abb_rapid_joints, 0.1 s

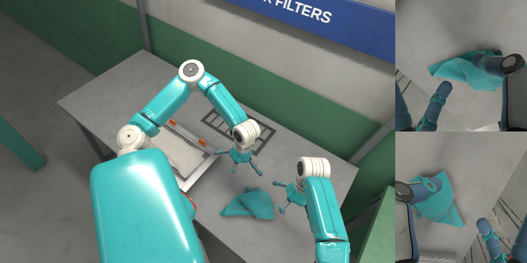R joints 105 38 -81 81 -73 98 60, 479 -110 212, -5 -13 -99, -100 -7 6, 59, tips 0 -36 123, 96 0 108, 0 37 123, -96 0 109. L joints 105 51 -85 111 -71 81 119, 393 117 183, 0 -1 -100, 77 63 -1, 36, tips 0 25 123, 96 0 108, 0 -24 123, -94 0 111. Torso joints 433. Base. Camera 69 -265 1030, 22 56 -80, 93 -37 0
T_ROB_R: MoveAbsJ [104.7,37.7,-81.2,81.2,-72.5,97.7,60.3], vmax, fine, tool0;
T_ROB_R: g_MoveTo 59.5;
T_ROB_R: Set_thumb [0.0,-36.3,123.4];
T_ROB_R: Set_index [96.0,0.0,108.4];
T_ROB_R: Set_middle [0.0,36.6,123.2];
T_ROB_R: Set_ring [-95.7,0.0,108.7];
T_ROB_L: MoveAbsJ [105.4,50.8,-84.6,111.4,-71.1,80.5,119.1], vmax, fine, tool0;
T_ROB_L: g_MoveTo 36.0;
T_ROB_L: Set_thumb [0.0,25.0,123.0];
T_ROB_L: Set_index [96.1,0.0,108.4];
T_ROB_L: Set_middle [0.0,-24.5,123.3];
T_ROB_L: Set_ring [-93.6,0.0,110.9];
Set_torso [433.2];
Set_base [0.0,0.0,0.0];

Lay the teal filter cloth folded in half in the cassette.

T_ROB_R: MoveAbsJ [104.4,33.0,-81.7,78.3,-75.0,99.5,45.9], vmax, fine, tool0;
T_ROB_R: g_MoveTo 59.8;
T_ROB_R: Set_thumb [0.0,-35.8,123.4];
T_ROB_R: Set_index [96.0,0.0,108.3];
T_ROB_R: Set_middle [0.0,37.0,123.1];
T_ROB_R: Set_ring [-96.0,0.0,108.4];
T_ROB_L: MoveAbsJ [104.5,54.1,-84.5,117.3,-72.0,79.5,119.3], vmax, fine, tool0;
T_ROB_L: g_MoveTo 36.1;
T_ROB_L: Set_thumb [0.0,24.7,123.1];
T_ROB_L: Set_index [96.2,0.0,108.8];
T_ROB_L: Set_middle [0.0,-23.9,123.3];
T_ROB_L: Set_ring [-96.7,0.0,107.9];
Set_base [-0.2,0.0,0.0];
